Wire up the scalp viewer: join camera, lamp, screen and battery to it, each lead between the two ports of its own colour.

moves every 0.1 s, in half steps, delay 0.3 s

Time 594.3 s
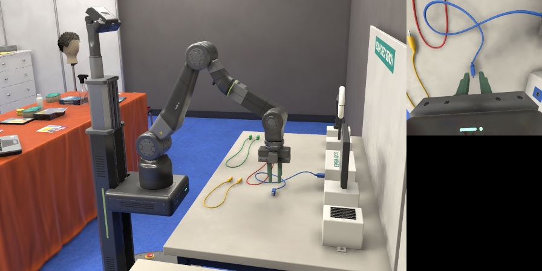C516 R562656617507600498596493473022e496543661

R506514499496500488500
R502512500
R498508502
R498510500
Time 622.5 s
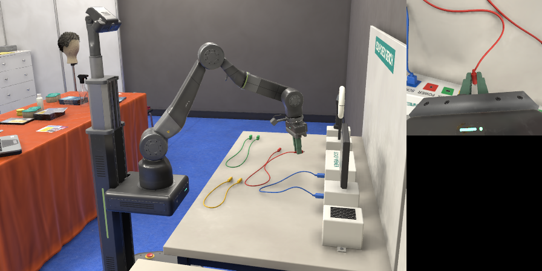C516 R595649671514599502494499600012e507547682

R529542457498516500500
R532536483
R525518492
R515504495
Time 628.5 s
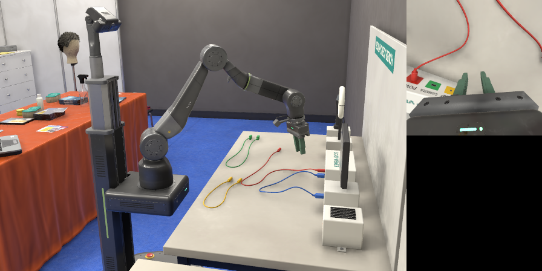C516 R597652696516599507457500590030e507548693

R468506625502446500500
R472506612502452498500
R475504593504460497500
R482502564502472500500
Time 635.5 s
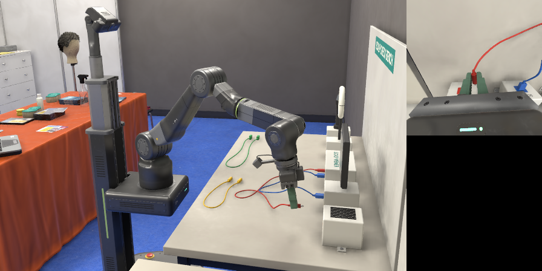C516 R566650548518598496524500597011e504566623

R527518493
R518504497498500500500
R510500498
hold
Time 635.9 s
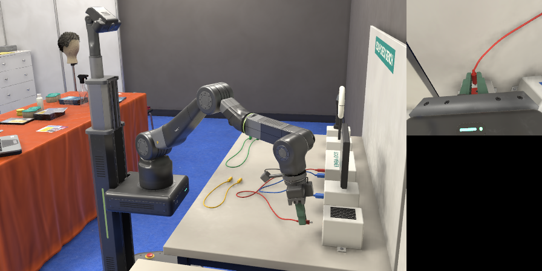C516 R572657541519598495527499596011e509577618

hold
hold
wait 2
R499496506
hold
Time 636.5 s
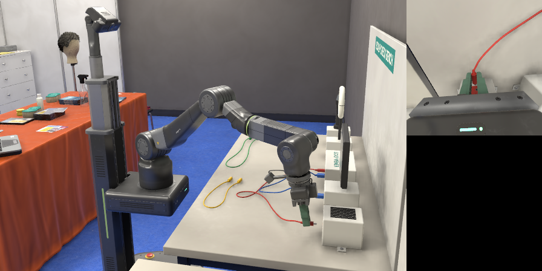C516 R573657541518598495527500596011e510578617

hold
hold
hold
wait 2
R500498502
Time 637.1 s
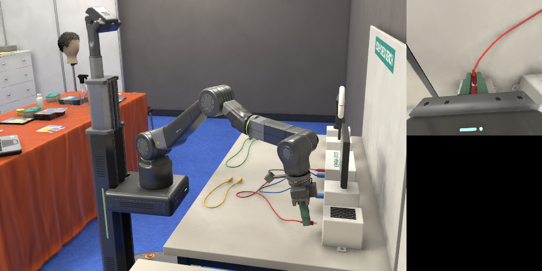C516 R573657541518598495527500596011e510578618

R506498499
R510498498
R510498498
R508498499
R508498499
R510498500
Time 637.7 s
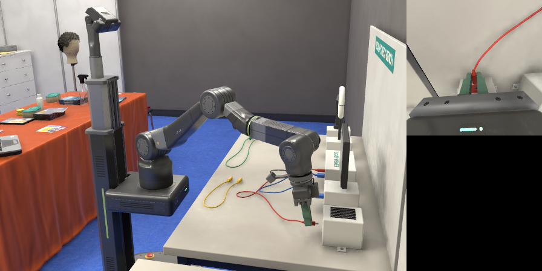C516 R575657540518598495527500596011e511580617

R510496500
R510496498
R510498498
R512498498
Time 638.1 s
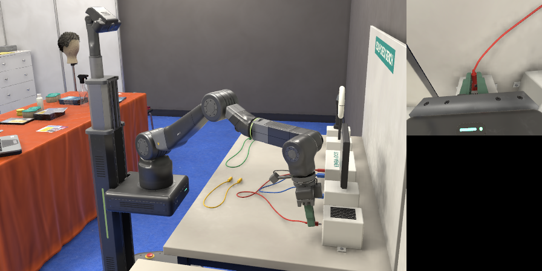C516 R577657540518598495527500596011e512582617

R515498495
R517498493
R515498495
R513498496
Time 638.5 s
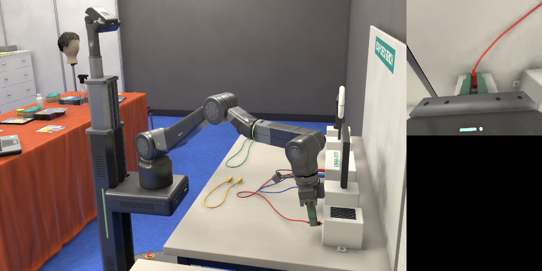C516 R579657540517598496527499596011e514585616

R515498493
hold
R511498494
R508498497
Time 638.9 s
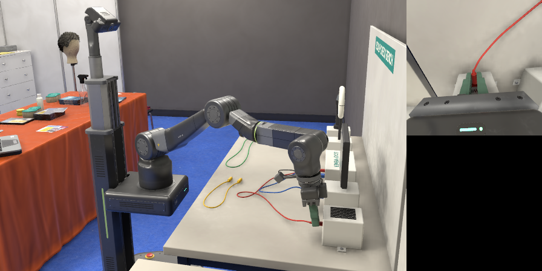C516 R580657540516599497527499596011e515588615

R502498498
R498498498
R496498501
hold
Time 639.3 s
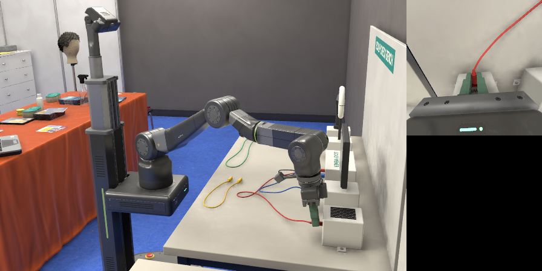C516 R580657540517598496527499596011e515586616

hold
R498498500500500498518
hold
R498498500498500500500
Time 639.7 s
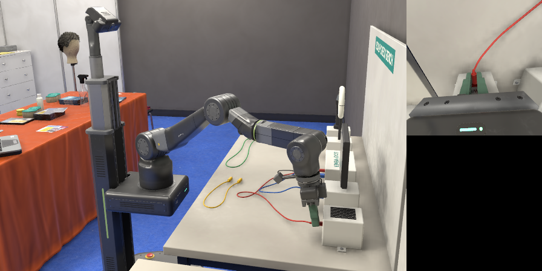C516 R580657540518598495527500596011e514585616

hold
hold
hold
hold
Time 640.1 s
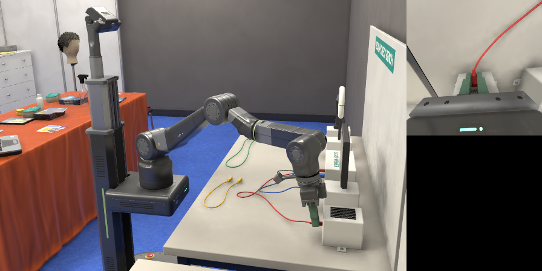C516 R579657539518598495527500596029e514585616

hold
R494478503
R489460510500498500500
R476456539500488500500
R464468573500476500500
R456482601500466500500
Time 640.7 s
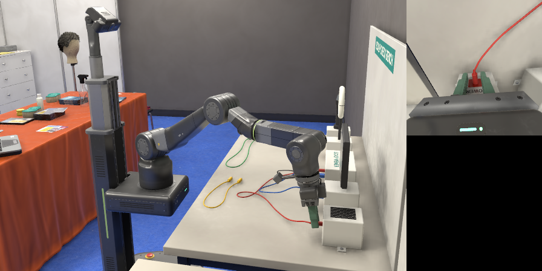C516 R579655539518598495527500596029e513582617

R452496614500460502500
R451504620501458504500
R450504622500458502500
R449504620500458502500
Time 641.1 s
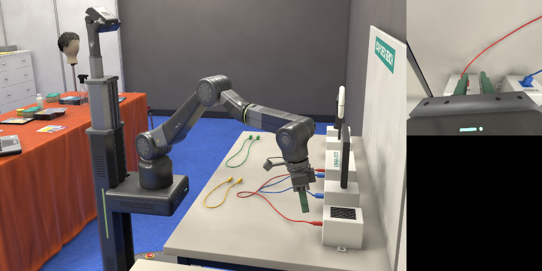C516 R571649555519598498508500600029e504562629

R449504618500458502500
R449506618501458504500
R449506620500458502500
R449504620500458502500
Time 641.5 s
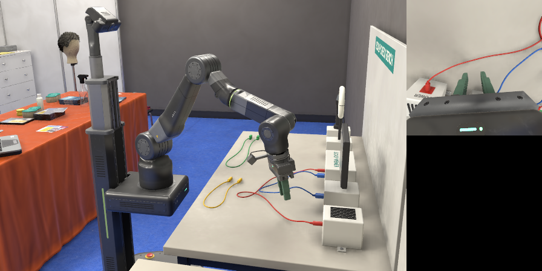C516 R561651581517598504477501597029e495548643

R449504618500458502500
R451504618498458502500
R449506618498458502500
R449504618500460502500
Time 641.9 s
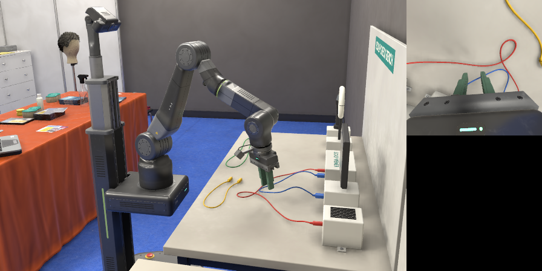C516 R548652609514599509444500583029e486539656

R450504614500460502500
R456504599500464502500
R465504581500470502500
R477502555500480500500
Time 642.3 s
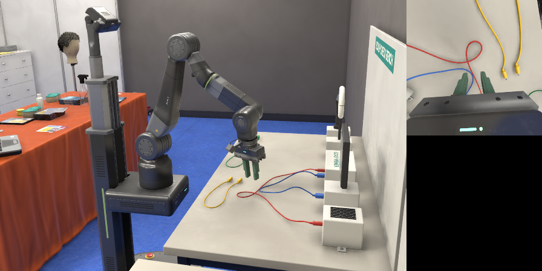C516 R539653631510599511424501565029e477533668

R485500533500488500500
R491500518
R494500511502496500500
hold
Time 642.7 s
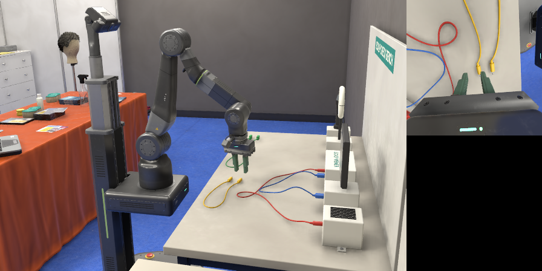C516 R532654646507599512413501549029e471531673

R498500502500500500500
hold
hold
R500498500
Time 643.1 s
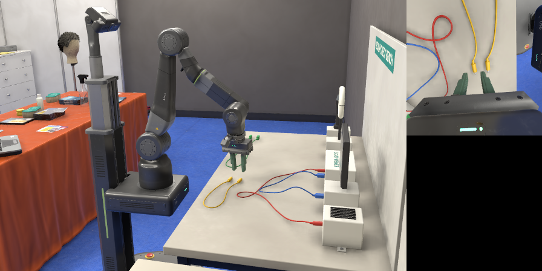C516 R531654648507599513412500547029e471530674

hold
hold
R500500498
hold
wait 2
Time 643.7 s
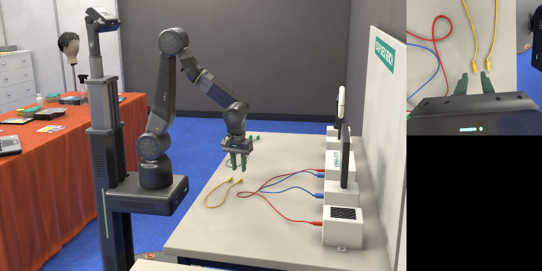C516 R531654648507599512412500548029e471530674

R500516500500494500500
R500532500500490500500
R500544500500490500500
R498544500500492500500
R498536500
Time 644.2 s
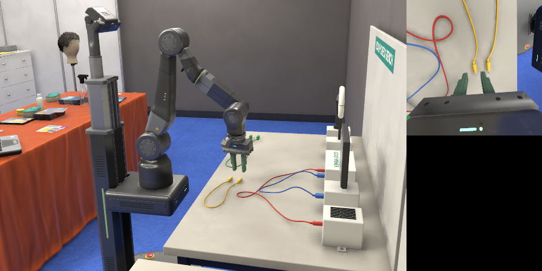C516 R531658648506599513410500544029e474531673

R500524500
R498514500
R498508500
hold
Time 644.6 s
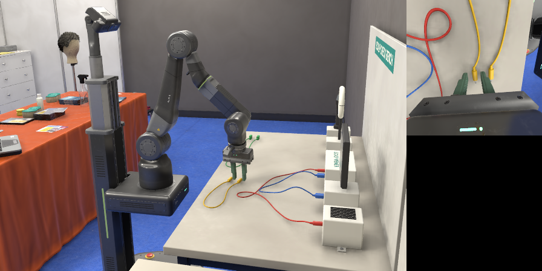C516 R531665647506599513409500541029e481534671

hold
R500498500500500500471
hold
hold
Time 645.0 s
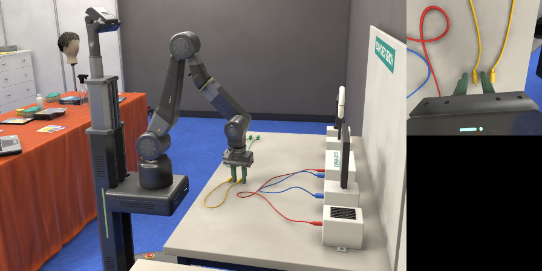C516 R531667647506599513409500541029e482534670

hold
hold
hold
hold
hold
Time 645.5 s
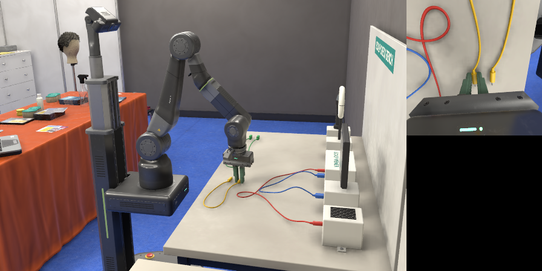C516 R531667647506599513409500541011e482534670

hold
R498500500
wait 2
R496482501
R498460502
R507434505500504500500
R520422509500510500500
R550432520500528500500
R579454533500546500500
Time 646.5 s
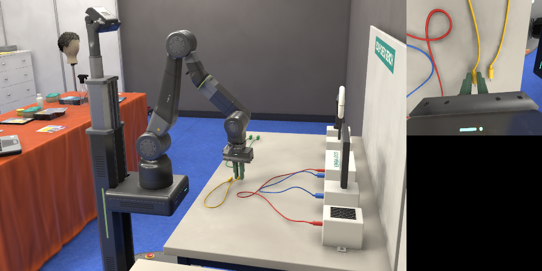C516 R532659648506599513409500542011e475532673

R602478542500558500500
R611494546500564500500
R613500546502566500500
R613500546502566498500
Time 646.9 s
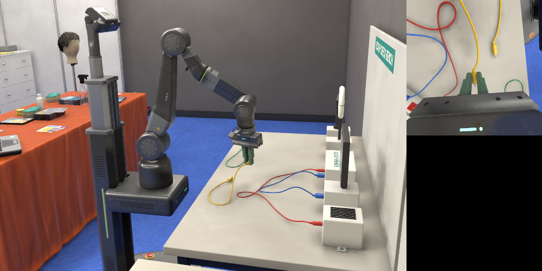C516 R547648654509599510426500567011e476532676

R613500546500566498500
R613502546500568498500
R613500546502568498500
R611500544502566498500
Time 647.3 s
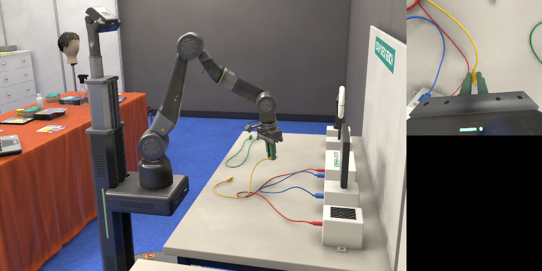C516 R571649664512599504466500594011e490537680

R606508539500560500500
R596518530500552500500
R573530514500532498500
R548538498502512498500
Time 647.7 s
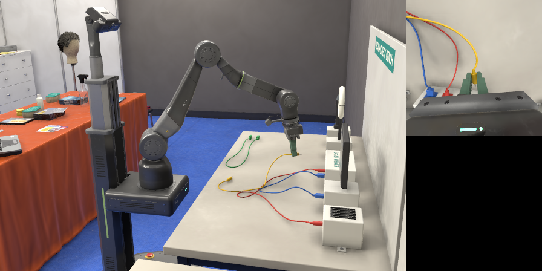C516 R595650674513599498513500599011e507547686

R529530491502502498500
R521514490
R515502493
R510500496
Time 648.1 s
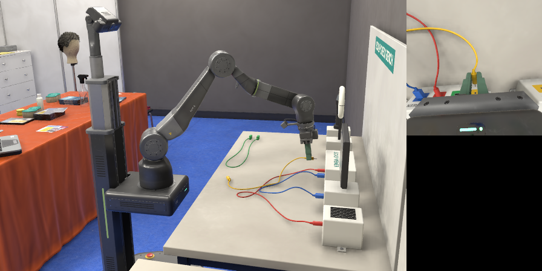C516 R608657675513599497527500596011e518556687

hold
hold
hold
hold
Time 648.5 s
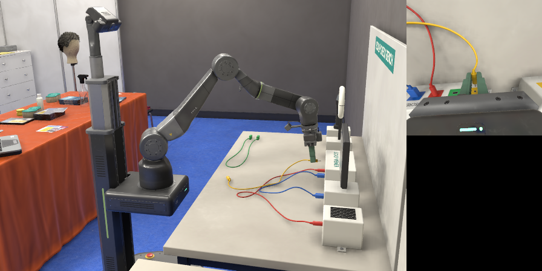C516 R610657674514599496527500596011e520558687

R498498498
hold
hold
R498498498
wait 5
R503496495
R509496492498502500500
R511498492
R510498496
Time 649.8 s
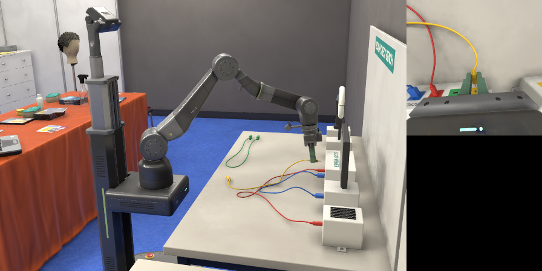C516 R611657674514599496527500596011e520558687

R510498496
R512498496
R511498494
R510498496
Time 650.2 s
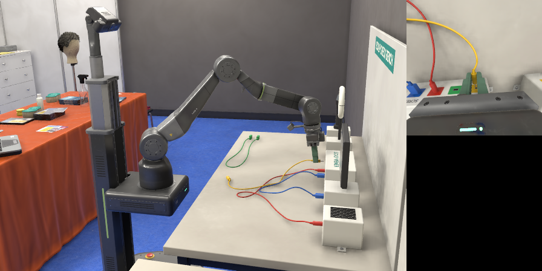C516 R613657673513599495528501596011e522560687

R513498494500500498500
R513498494
R513498492
R515498491
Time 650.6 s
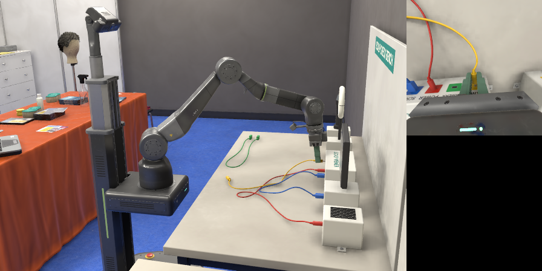C516 R616657672513599496528500596011e524562686

R519498491
R521498490
hold
hold
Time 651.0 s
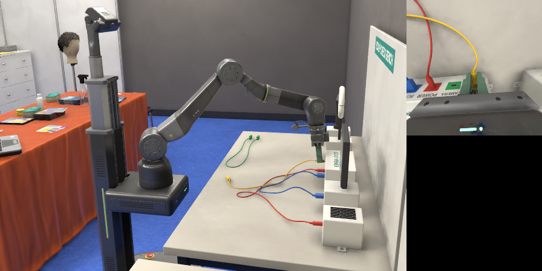C516 R617657672512599496527500596011e526564686

R509498494
R503498495
R499498496
R495498497
R495498497
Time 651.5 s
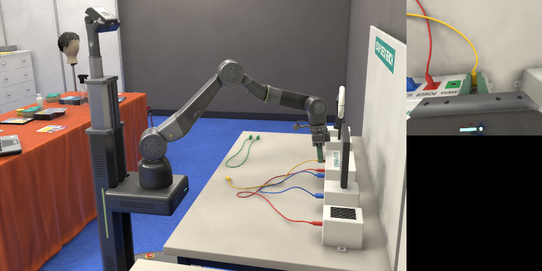C516 R617657672512599496527500596011e526564686

hold
hold
R495498497500500500518
hold
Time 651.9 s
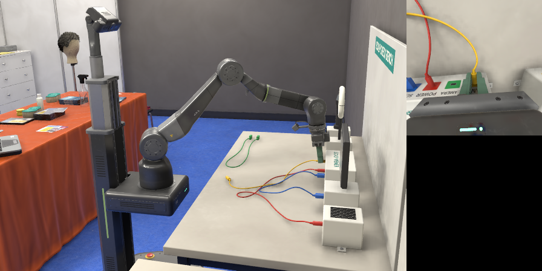C516 R617657672514599496527500596011e525563686

hold
hold
hold
hold
hold
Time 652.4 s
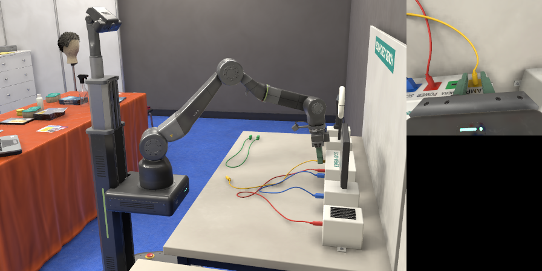C516 R617657672514599496527500596029e525563686

hold
R494476501
R486458500500496500500
R452456494500474500500
R414472486500450500500
R387486480500432498500
R373500479500422500500
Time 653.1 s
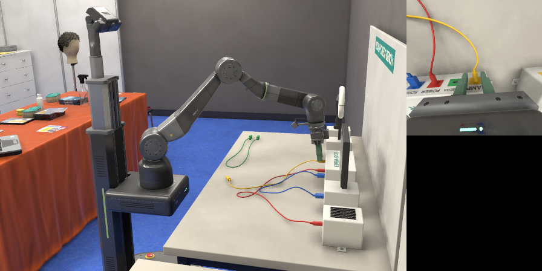C516 R613651671513599497520500598029e520558685

R368506478500418500500
R368508478500416500500
R366506478500416502500
R366506476498418502500
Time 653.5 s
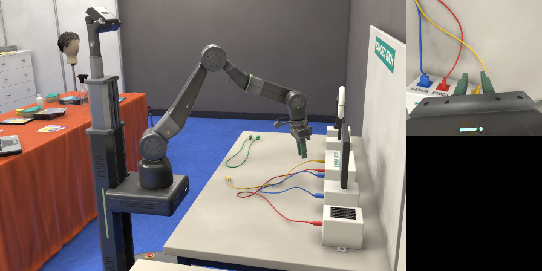C516 R591650667514599504473500596029e502544681

R368508476498418500500
R366508478500416500500
R366508476500416502500
R368506476498418502500
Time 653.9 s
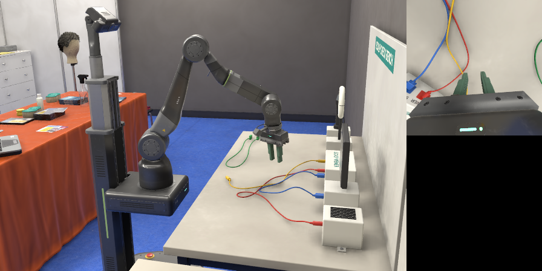C516 R563652662510599511423501563029e486535678

R383506477498426500500
R399504480498436500500
R429504486500454502500
R456502491500472502500
